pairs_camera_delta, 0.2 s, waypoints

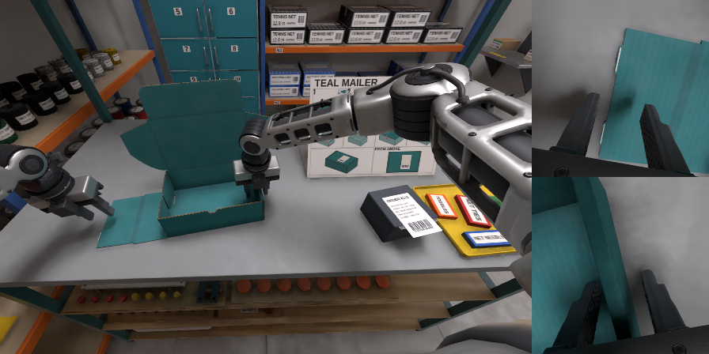R -26 41 617, -3 60 80, 98 -15 14, 40. L -426 92 548, 5 56 83, 98 -21 8, 41. Base. Head -15 45. Camera 498, 0 -71 -71

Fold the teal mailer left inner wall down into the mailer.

R: position x=+1 y=+0 z=-2 | L: position x=+0 y=+1 z=-1 | base forward=+0 left=+0 turn_left=+0.0
